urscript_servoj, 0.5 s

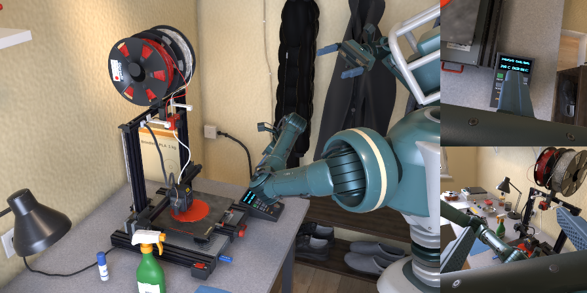R joints 70 24 -33 81 -55 73 -67, 498 -17 1333, -14 99 -7, 92 16 37, 110. L joints 55 15 -54 77 17 -101 -99, 603 171 965, 39 37 -84, 68 -74 -1, 0. Torso joints 468. Camera -634 774 1733, 84 -31 -45, -36 -93 -3
servoj([1.2183, 0.4127, -0.5798, 1.4198, -0.9590, 1.2673, -1.1627]) # right
rq_move(0) # right
servoj([0.9651, 0.2661, -0.9372, 1.3513, 0.2984, -1.7694, -1.7248]) # left
rq_move(255) # left
set_torso([0.468])

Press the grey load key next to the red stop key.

servoj([0.9244, 0.1300, -0.9090, 1.0318, 0.3726, -1.5849, -1.7359]) # left
